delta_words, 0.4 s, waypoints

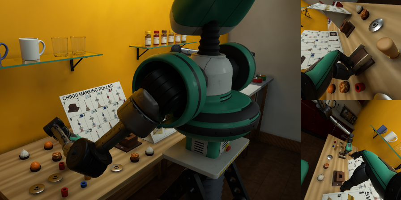R 17 336 1165, -16 98 -10, -84 -19 -51, 96, tips 15 -12 123, 23 106 124, 6 106 125, -10 40 66, -21 39 60. L -328 614 996, -21 97 15, -62 -1 -78, 0, tips 15 -40 124, 23 -52 125, 6 -52 125, -10 -40 59, -21 -39 53. Base. Camera 660, 1 32 95, 100 -3 0

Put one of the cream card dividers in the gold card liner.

R right 0t500500500i499500500m500500500r500500500l500500501 L up 21t501489496i499506497m500506498r500499498l500499498 B500500500
